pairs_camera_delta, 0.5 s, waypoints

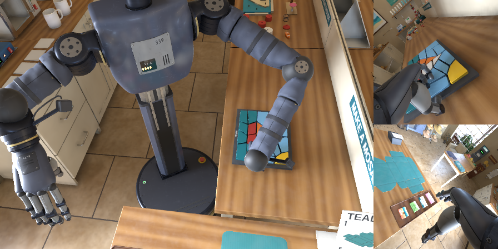R -282 157 653, 9 64 77, 36 69 -62, 96, tips 15 -12 123, 21 106 124, 4 106 125, -13 107 122, -28 104 102. L 297 133 1115, 20 55 81, -25 83 -50, 28, tips 16 -17 107, 16 -77 108, 6 -44 69, -10 -40 61, -22 -40 55. Base. Camera 978, -9 -64 -76

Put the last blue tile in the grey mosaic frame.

R: position x=+0 y=+0 z=+0 | L: position x=-1 y=-8 z=-8 grip=-1 thumb thumb_x=+0 thumb_y=+0 thumb_z=+0 index index_x=+0 index_y=+1 index_z=+0 middle middle_x=+0 middle_y=+1 middle_z=+5 ring ring_x=+0 ring_y=+0 ring_z=+4 little little_x=+1 little_y=+1 little_z=+5 | base forward=+0 left=+0 turn_left=+0.0
